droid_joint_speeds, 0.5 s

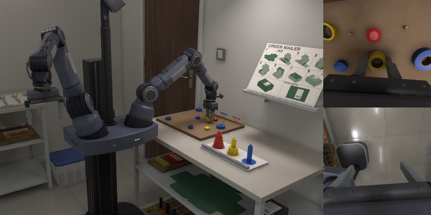R joints 33 -10 3 102 -17 78 -28, 281 -428 327, 0 0 -100, 0 -100 0, 110. L joints 75 36 -24 79 20 48 -23, 64 702 47, 0 0 -100, 98 -18 0, 41. Torso joints 540. Base. Camera 1526 -768 754, -77 56 -30, 59 81 1

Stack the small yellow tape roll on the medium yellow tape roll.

[0.00, 0.00, 0.00, 0.00, 0.00, 0.00, 0.00, 0.00, -0.56, -0.30, -0.11, 0.35, -0.26, -0.08, 0.42, 0.72, 0.000, 0.000, 0.000, 0.000]
